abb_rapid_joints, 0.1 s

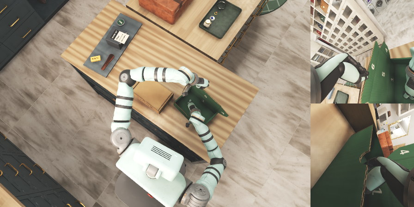R joints 50 17 -45 101 50 -89 24, 495 39 16, 33 -15 -93, 48 88 3, 55, tips 11 6 105, 18 74 105, 4 73 105. L joints 102 56 -65 95 114 -73 34, 533 51 299, 10 -4 -99, -63 77 -9, 0, tips 11 -32 104, 18 -37 103, 4 -38 102. Torso joints 255. Base. Camera 76 -33 1444, 20 20 -96, 60 -80 -4
T_ROB_R: MoveAbsJ [49.6,16.7,-45.2,100.5,49.9,-88.5,24.4], vmax, fine, tool0;
T_ROB_R: g_MoveTo 54.7;
T_ROB_R: Set_thumb [11.2,6.3,104.6];
T_ROB_R: Set_index [18.4,74.2,104.9];
T_ROB_R: Set_middle [3.6,73.0,105.0];
T_ROB_L: MoveAbsJ [101.7,56.2,-64.9,94.8,114.3,-73.2,33.6], vmax, fine, tool0;
T_ROB_L: g_MoveTo 0.0;
T_ROB_L: Set_thumb [10.9,-32.4,103.8];
T_ROB_L: Set_index [18.1,-36.7,103.5];
T_ROB_L: Set_middle [3.9,-38.3,102.4];
Set_torso [254.9];
Set_base [0.0,0.0,0.0];

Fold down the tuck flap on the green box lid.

T_ROB_R: MoveAbsJ [49.1,16.8,-45.6,99.7,49.4,-87.1,23.6], vmax, fine, tool0;
T_ROB_R: g_MoveTo 54.6;
T_ROB_R: Set_thumb [22.2,5.3,104.6];
T_ROB_R: Set_index [20.9,72.9,105.2];
T_ROB_R: Set_middle [3.7,72.5,105.1];
T_ROB_L: MoveAbsJ [101.0,55.9,-65.3,94.3,113.9,-73.1,33.0], vmax, fine, tool0;
T_ROB_L: g_MoveTo 0.6;
T_ROB_L: Set_thumb [17.0,-66.4,83.8];
T_ROB_L: Set_index [15.1,-19.7,91.5];
T_ROB_L: Set_middle [4.9,-29.3,98.4];
Set_torso [253.7];
Set_base [0.1,0.0,0.0];
